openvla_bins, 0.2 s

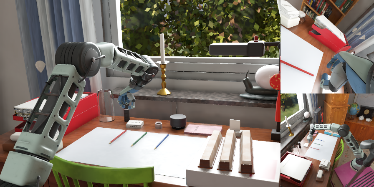R -58 67 1585, 5 97 23, -80 -10 59, 10, tips 14 23 90, 14 55 92, 5 36 63, -8 34 55, -18 33 50. Camera 564, -5 -97 -25

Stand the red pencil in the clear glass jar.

129 152 138 128 98 121 31 128 128 128 128 128 128 128 128 128 128 128 128 128 128 128
